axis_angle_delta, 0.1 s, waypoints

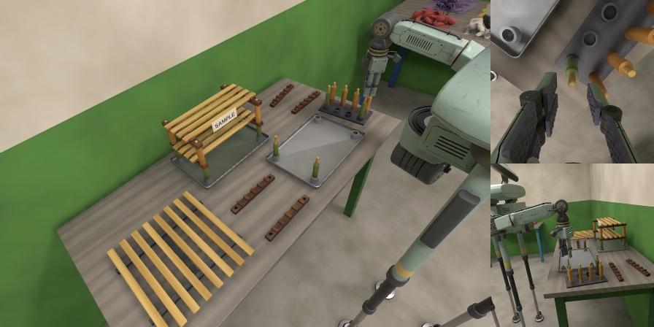R 587 -334 921, 0 0 -100, 76 -65 0, 34. Base. Camera 99 607 1552, 58 -36 -73, -61 -78 -10

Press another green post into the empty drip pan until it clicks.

position: 0.0 0.1 -7.5; rotation: -0.69 0.47 -0.56 0.1; gripper: 3.5
base: 0.0 0.0 0.0
